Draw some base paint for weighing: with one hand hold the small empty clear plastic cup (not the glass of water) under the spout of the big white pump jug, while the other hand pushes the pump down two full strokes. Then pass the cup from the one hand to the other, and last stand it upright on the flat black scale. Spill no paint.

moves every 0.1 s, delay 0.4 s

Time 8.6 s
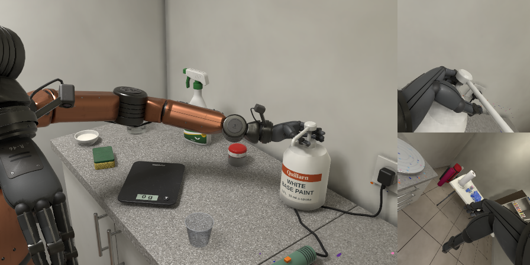C527 R458577340500600501559501419080t513490603i518589604m503590605r489590602e369533384 L578625493572507431431500428058t513502604i519433606m503431606r490419602e452611512

Li499515492m501512494
Li499514491m501511495
Li499513490m500509495
Li499512490m501506497
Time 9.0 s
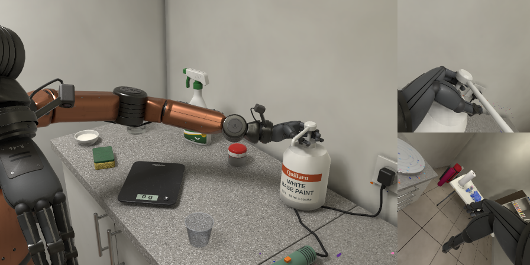C527 R458577340500600501559501419080t513490603i518589604m503590605r489590602e370533384 L578625493572507431431500428037t513502604i518454602m503451599r490419602e452611512

Li499510492
Li499506497m500501500
Li500499504
Li501492508
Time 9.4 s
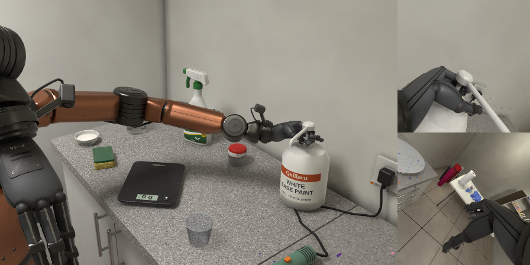C527 R458577340500600501559501419080t513490603i518589604m503590605r489590602e370533384 L578625493572507431431500428024t513502604i517468593m504464593r490419602e452611512

L498500501i501487510
L497500502i501488507
L495499503i501490504e497493506
L492499505500500500500i499497499e496489509
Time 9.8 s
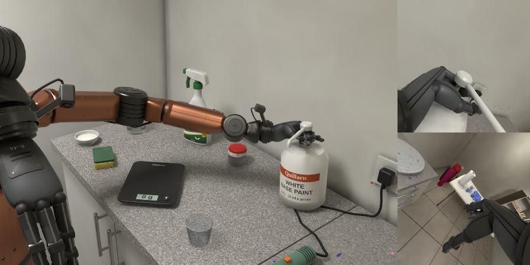C527 R459577340500600501559501419080t513490603i518589604m503590605r489590602e370533384 L578624493572507431431500428019t513502604i516475589m504466592r490419602e452611512

L489500507i499504496e492487512
L486500509i500510493m500502498e491488514
L485501510i500510494m500503496e490487514
L484501512i500510494m500504495e489486514
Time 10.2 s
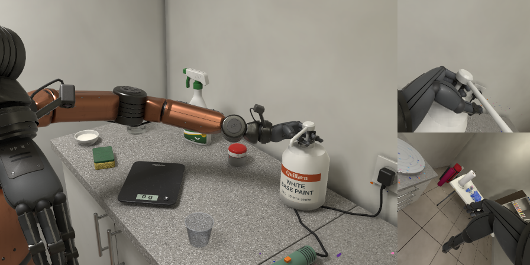C527 R459577340500600501559501419080t513490603i518589604m503590605r489590602e369533384 L577625493572507431431500428026t513502604i517460599m504466593r490419602e452610514

L484502512i499509495m501503495e489487513
L485503510i498508496m501502497e491490511
L488504508i498505498m501500500e493491508
L492505506i499500501m500497503e496494505
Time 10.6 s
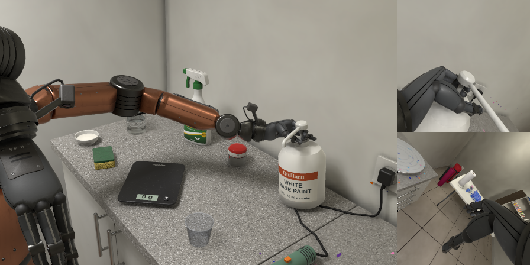C527 R459577340500600501559501419080t513490603i518589604m503590605r489590602e370533384 L573624495572507431431501428024t513502604i517466594m504466592r490419602e449604518

L496505505i501495504m499493506
L498506503i502490506m499490508
Li502491504m499489508
Li501492501m501491506
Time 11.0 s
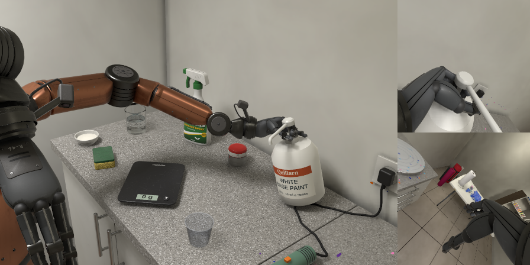C527 R458577340500600501559501419080t513490603i518589604m503590605r489590602e370533384 L567623499572506431431501428018t513502604i515474591m505470589r490419602e445599523

Li499498498m500498501
Li499507494m500505496
Li500511493m500512490
Li500510496m501512489
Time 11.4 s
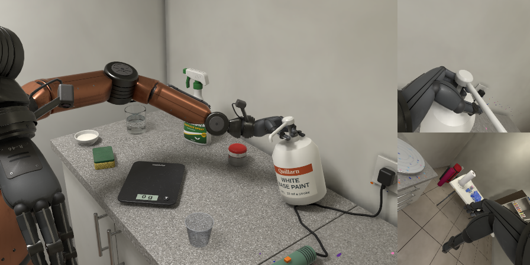C527 R458577340500600501559501419080t513490603i518589604m503590605r489590602e370533384 L566624499572507431431501428028t513502604i518462598m504461597r490419602e445598523

Li500508498m502510488
Li500502501m502507491
Li500498501m501503496
Li500496502m499496505
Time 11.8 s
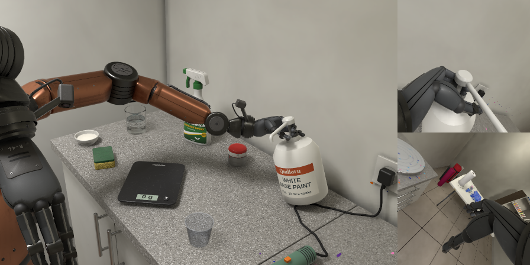C527 R458577340500600501559501419080t513490603i518589604m503590605r489590602e370533384 L566623499572507431431501428025t513502604i517466593m504464594r490419602e445598523

Lm498489511
Lm499488511
Lm500487510
Lm501489507
